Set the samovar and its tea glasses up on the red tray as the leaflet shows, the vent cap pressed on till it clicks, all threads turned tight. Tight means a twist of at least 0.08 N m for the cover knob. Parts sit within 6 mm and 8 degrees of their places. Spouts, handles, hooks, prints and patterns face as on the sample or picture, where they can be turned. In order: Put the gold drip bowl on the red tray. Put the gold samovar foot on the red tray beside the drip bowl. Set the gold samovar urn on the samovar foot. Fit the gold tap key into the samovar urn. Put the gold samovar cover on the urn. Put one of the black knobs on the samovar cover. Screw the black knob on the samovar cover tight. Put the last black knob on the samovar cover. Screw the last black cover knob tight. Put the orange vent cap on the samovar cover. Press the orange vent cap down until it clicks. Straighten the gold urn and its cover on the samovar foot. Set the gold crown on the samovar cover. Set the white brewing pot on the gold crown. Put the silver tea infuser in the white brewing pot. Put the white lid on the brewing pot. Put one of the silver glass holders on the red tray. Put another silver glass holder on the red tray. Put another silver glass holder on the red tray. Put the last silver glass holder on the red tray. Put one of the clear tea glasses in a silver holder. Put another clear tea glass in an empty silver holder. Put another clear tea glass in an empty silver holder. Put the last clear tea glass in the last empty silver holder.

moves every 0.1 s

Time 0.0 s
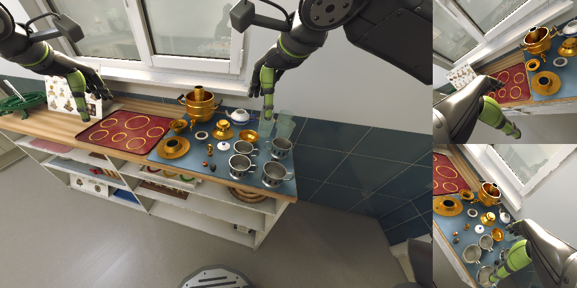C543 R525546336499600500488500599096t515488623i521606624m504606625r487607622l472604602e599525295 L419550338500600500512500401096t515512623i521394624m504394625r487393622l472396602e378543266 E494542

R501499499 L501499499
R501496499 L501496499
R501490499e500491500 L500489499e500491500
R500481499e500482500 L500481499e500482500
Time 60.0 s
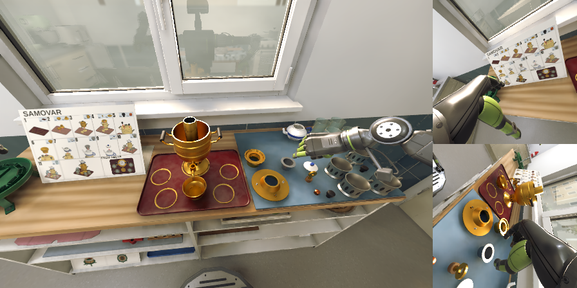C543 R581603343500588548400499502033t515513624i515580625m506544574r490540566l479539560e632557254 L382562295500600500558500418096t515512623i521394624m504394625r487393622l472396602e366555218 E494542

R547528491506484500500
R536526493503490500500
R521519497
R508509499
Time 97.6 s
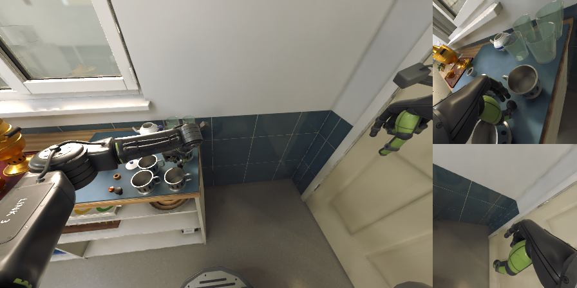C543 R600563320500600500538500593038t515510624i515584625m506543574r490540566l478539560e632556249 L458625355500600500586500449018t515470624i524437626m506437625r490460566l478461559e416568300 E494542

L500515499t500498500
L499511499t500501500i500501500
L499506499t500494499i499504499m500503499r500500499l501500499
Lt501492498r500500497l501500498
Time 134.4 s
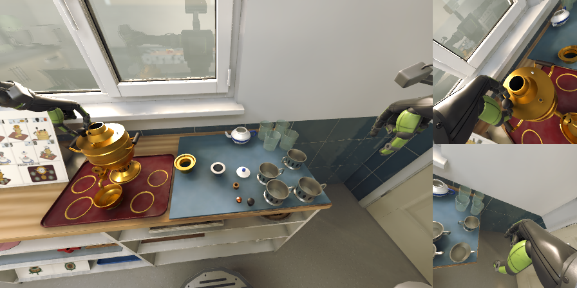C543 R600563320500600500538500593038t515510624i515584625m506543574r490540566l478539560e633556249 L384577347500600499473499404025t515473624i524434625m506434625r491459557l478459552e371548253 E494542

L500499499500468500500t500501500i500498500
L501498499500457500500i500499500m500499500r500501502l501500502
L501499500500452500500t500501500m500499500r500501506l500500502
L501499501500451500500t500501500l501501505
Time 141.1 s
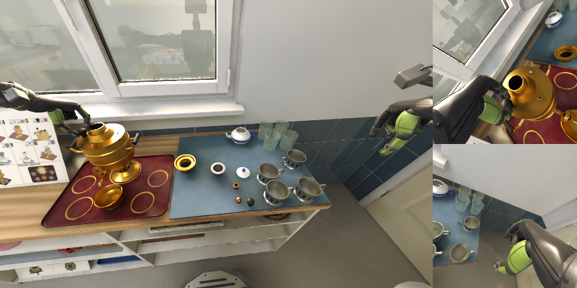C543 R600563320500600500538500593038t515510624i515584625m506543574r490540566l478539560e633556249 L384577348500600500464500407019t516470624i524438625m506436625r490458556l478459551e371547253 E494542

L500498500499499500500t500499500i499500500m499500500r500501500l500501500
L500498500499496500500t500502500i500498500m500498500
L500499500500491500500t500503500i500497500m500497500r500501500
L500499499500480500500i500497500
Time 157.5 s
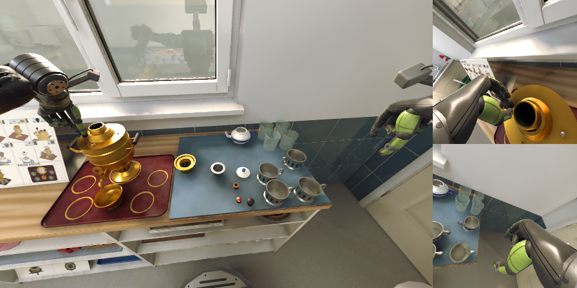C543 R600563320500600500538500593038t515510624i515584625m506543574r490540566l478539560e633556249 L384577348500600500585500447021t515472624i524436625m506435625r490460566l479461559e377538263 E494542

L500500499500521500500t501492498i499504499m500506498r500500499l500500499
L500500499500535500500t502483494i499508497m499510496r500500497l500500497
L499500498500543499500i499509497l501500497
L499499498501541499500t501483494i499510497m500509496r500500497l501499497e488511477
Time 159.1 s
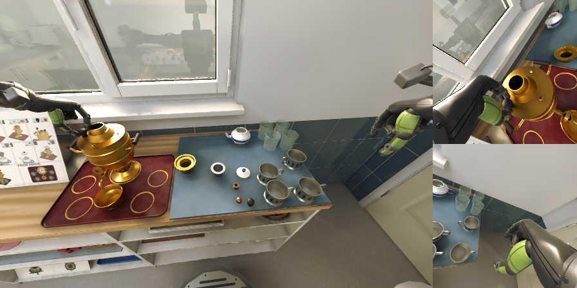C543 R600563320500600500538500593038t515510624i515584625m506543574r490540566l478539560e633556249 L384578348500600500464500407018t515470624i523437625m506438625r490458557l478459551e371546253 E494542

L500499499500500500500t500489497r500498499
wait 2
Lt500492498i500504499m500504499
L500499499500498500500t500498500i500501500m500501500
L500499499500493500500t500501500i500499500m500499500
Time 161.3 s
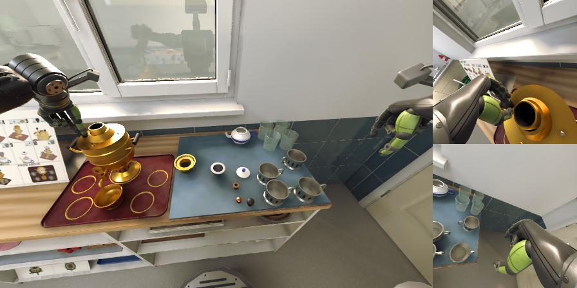C543 R600563320500600500538500593038t515510624i515584625m506543574r490540566l478539560e633556249 L384577348500600500585500447021t515471624i524436626m506436626r490460566l479461559e377537263 E494542

L500500499500509500500t501492498i499504499m500504498r500500499l500499499
L500499499500523500500t501484495i499507497m500507496r500500497l501500497
L499499498500536500500t501483495i499509497m500508496l501500497
L499499498500543499500m500508497r500500497l501499497
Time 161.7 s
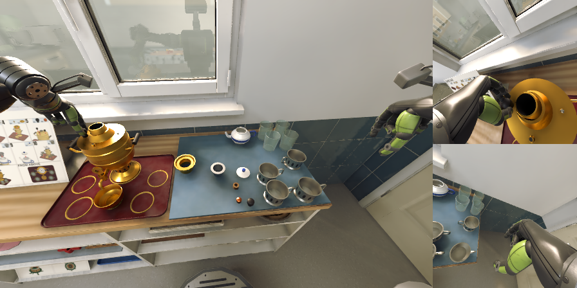C543 R600563320500600500538500593038t515510624i515584625m506543574r490540566l478539560e633556249 L384578348500600499558500419018t516469623i524437625m506437625r490460563l479461556e374540257 E494542

L498499498500540499500t501484495r500500497l501500498e490508480
L499499499501524500500m500508497r500500497l500500498
Lt499485496r500500497l500500498
Lt497486496m500507498r500500497l500500498
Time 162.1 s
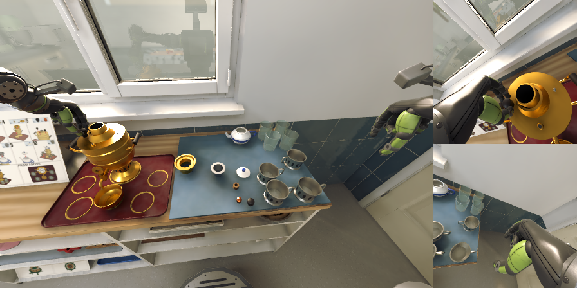C543 R600563320500600500538500593038t515510624i515584625m506543574r490540566l478539560e633556249 L384577348500600500532500405017t518469624i524437625m506437625r490460560l479460554e371542252 E494542

Lt497487496m500506498l500499498
L500499499t497482494i498511497m500509497r500499498
L500499499500501499500t499474489i497515495m500513494
L500500499500502499500t499473489l500499499
L500500499500503500500t499472489i497516494m500514494r499499499
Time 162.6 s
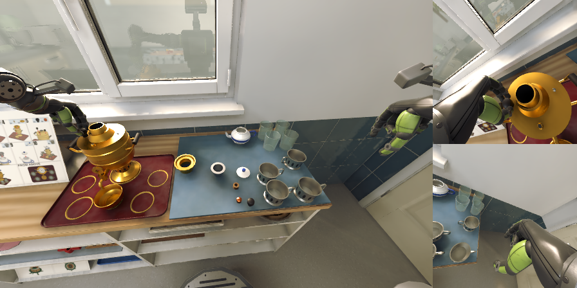C543 R600563320500600500538500593038t515510624i515584625m506543574r490540566l478539560e633556249 L384577348500600500531500405016t517469624i524437625m506437625r490459557l479459552e371542251 E494542

L500499499500505500500l500499499
L500500499500508500500r500499499
L500500498500509500500
L500500498500506500500
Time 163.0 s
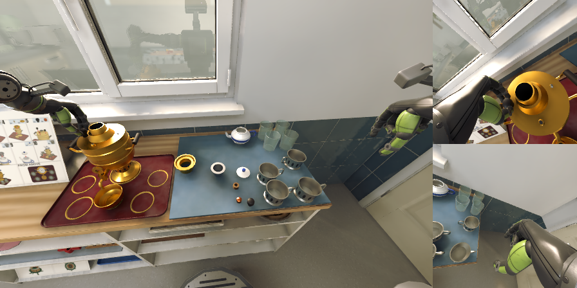C543 R600563320500600500538500593038t515510624i515584625m506543574r490540566l478539560e633556249 L384577348500600500521500402016t517468624i524437625m506437625r490458556l478458551e371543251 E494542

Lt498473489r499499499
hold
hold
L500500499499501500500
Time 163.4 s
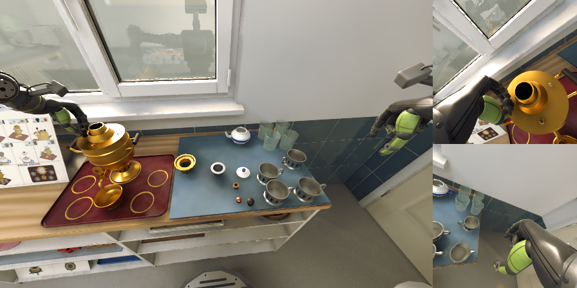C543 R600563320500600500538500593038t515510624i515584625m506543574r490540566l478539560e633556249 L384577348500600500520500402016t517468624i524437625m506437625r489457556l478458551e371543251 E494542

L500500499499502500500
L500501499500503500500
L500501498500505500500t497473489
L500500498500508500500
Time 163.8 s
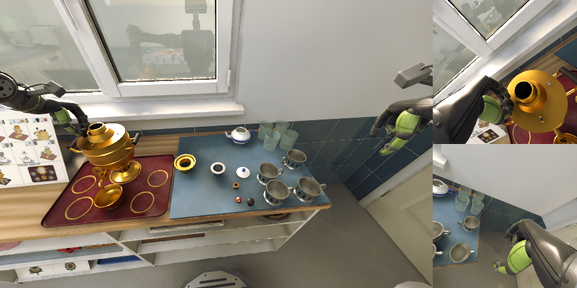C543 R600563320500600500538500593038t515510624i515584625m506543574r490540566l478539560e633556249 L384577347500600500514500401016t517468624i524437625m506437625r489457556l478458551e371543251 E494542

L500501498500509500500
L500501498500507500500
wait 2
L500499499500500500500t496473489
hold
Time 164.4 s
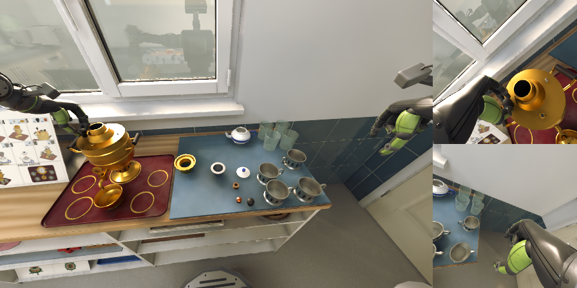C543 R600563320500600500538500593038t515510624i515584625m506543574r490540566l478539560e633556249 L384577347500600500507500400016t517468624i524437625m506437625r489457556l478458551e370544250 E494542

hold
hold
L500499499500500500500
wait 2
Lt495473489
hold
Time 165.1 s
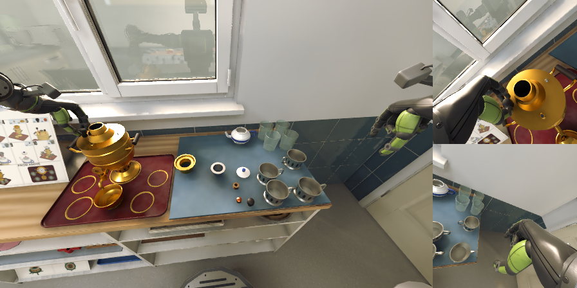C543 R600563320500600500538500593038t515510624i515584625m506543574r490540566l478539560e633556249 L384577347500600500507500400016t517468624i524437625m506437625r489457556l478458551e370544250 E494542

L500499499500499500500t493480492i499512496m499511496
L500500499499497499500t493485495i499509498m500508498
L500501499499495499500t494489496i499507498m500506498
L499501499500495500500t495492498i499505499m500505498
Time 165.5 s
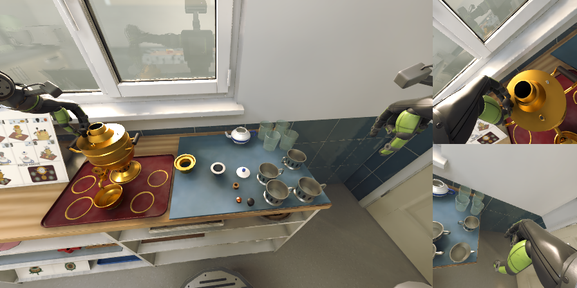C543 R600563320500600500538500593038t515510624i515584625m506543574r490540566l478539560e633556249 L384577348501600500512500401017t514469624i525437626m506436626r489457556l478458551e370544251 E494542

L499501499500497500500t498494499i499504499m500504499
Lt499495499
Lt499495499i499503499r500500501l500500501
Lt500496499m500503499r500500502
Lt500497499
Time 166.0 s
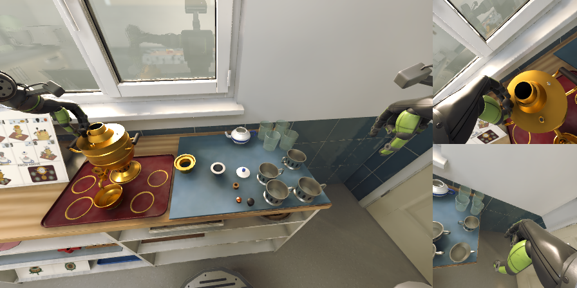C543 R600563320500600500538500593038t515510624i515584625m506543574r490540566l478539560e633556249 L384577348500600500515500401018t514470624i524437626m506436626r490458557l478458552e370544251 E494542

L500500499t500499500i500501500m500501500r500501500
Lt499500500i500499500m500499500r500500498l500500499
Lt500502500i500498500m500498500
Lt500504500i500496500m500496500
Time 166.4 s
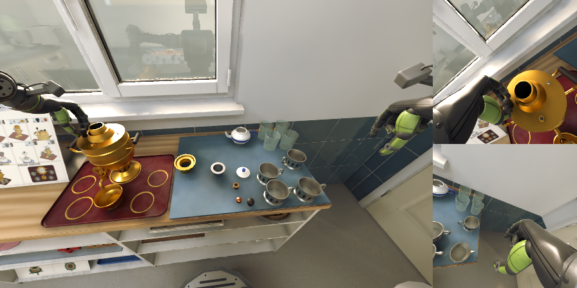C543 R600563320500600500538500593038t515510624i515584625m506543574r490540566l478539560e633556249 L384577348500600500515499401021t514471624i525435626m506435626r490458556l478458551e371544251 E494542

L500495500t500511500i500488500m500489500r500501502l501501502
L500489500t501510500i499489500m500489500r500501504
L505478499i499493500m500494500l501502505
L513468497t501502500i499499500r500501506l500501503
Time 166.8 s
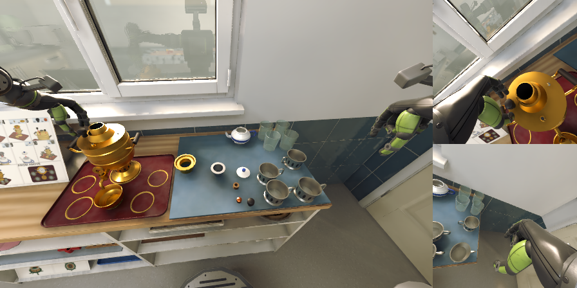C543 R600563320500600500538500593038t515510624i515584625m506543574r490540566l478539560e633556249 L384575347501600499515499401042t514481624i524424626m506424626r490459559l478459553e371542251 E494542

L529471493500502500500
L547484488500505500500r500501505l500500502e503490502
L559497485500507500500r500500502e503492503
L562503484500508500500r500500502e504494506
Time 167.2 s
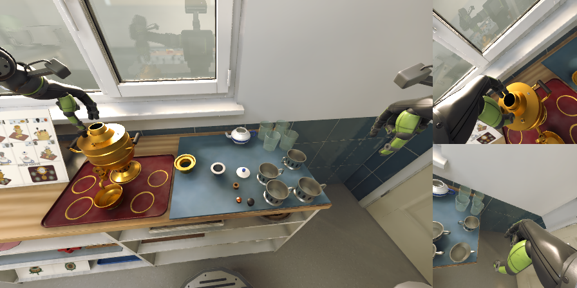C543 R600563320500600500538500593038t515510624i515584625m506543574r490540566l478539560e633556249 L402566344500600500509500400043t515482624i523424626m506424626r490460565l478460557e372539253 E494542

L562509484500509500500l501500502e506494510
L560513485500509499500
L559517485499509499500
L559521485499509499500l500500501
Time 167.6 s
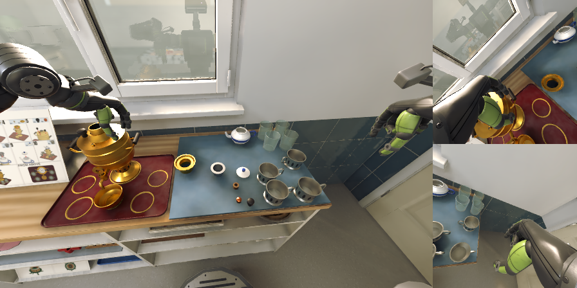C543 R600563320500600500538500593038t515510624i515584625m506543574r490540566l478539560e633556249 L428571337500600500496500400043t515482624i523424626m506424626r490460566l479460559e375537258 E494542

L558524485500509500500
L557525486500509500500e516495525
L556525486500509499500e520495528
L555526485500509499500e524497531
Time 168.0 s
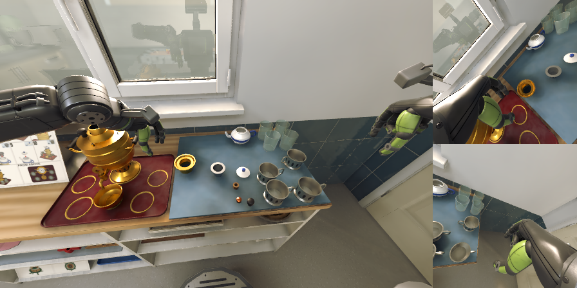C543 R600563320500600500538500593038t515510624i515584625m506543574r490540566l478539560e632556249 L453582332500600499482499402043t515482624i523424626m506424626r490460566l478461559e382535270 E494542

L555527485500509499500e529500534
L555527486500508500500
L555526486500509500500
L555526485500509499500
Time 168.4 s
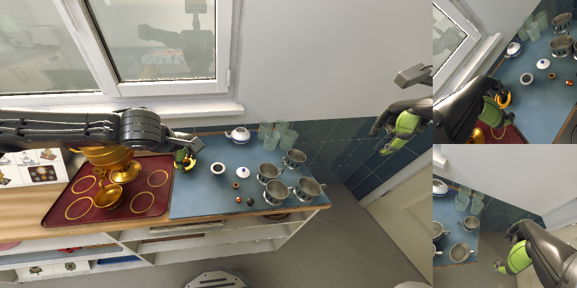C543 R600563320500600500538500593038t515510624i515584625m506543574r490540566l478539560e632556249 L478594326499600499470499405043t515482624i523424626m506424626r490460566l478461559e396536285 E494542

L555526485500509499500e544509532
L555526485500509499500e550511530
L555526485501509499500e551515527
L554527486501508499500e552518523
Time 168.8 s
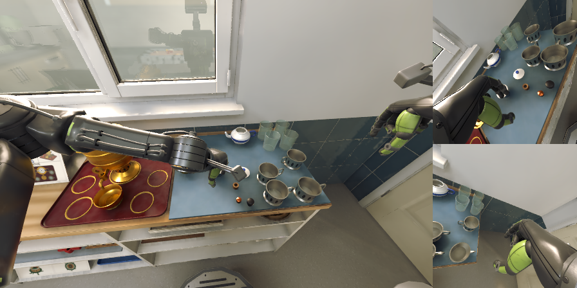C543 R600563320500600500538500593038t515510624i515584625m506543574r490540566l478539560e632556249 L502606320500600499457499410043t515482624i523424626m506424626r490460566l478461559e416541299 E494542

L554527486500508500500e556517518
L554526485500507500500
L547524487
L533523490501502499500
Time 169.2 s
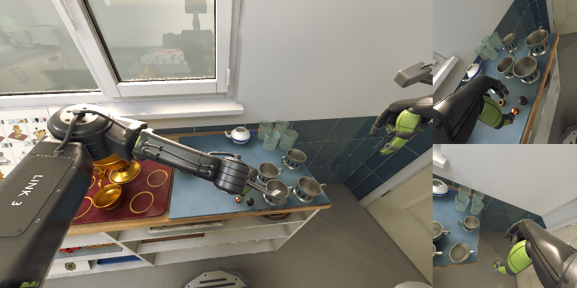C543 R599563320500600500538500593038t515510624i515584625m506543574r490540566l478539560e632556249 L523616315499600499449499414043t515482624i523424626m506424626r490460566l478461559e438549305 E494542

L519517494e521520502
Le507513501
hold
hold
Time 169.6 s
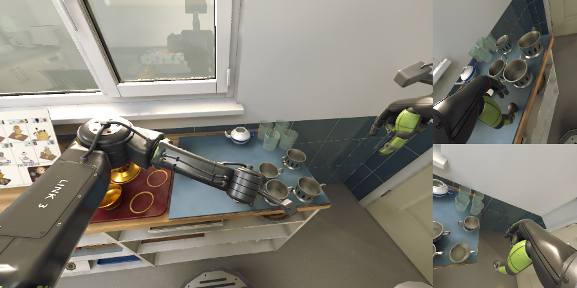C543 R599563320500600500538500593038t515510624i515584625m506543574r490540566l478539560e632556249 L530622314500600500448500414043t515482624i523424626m506424626r490460566l478461559e443554306 E494542

L499500499
hold
hold
hold
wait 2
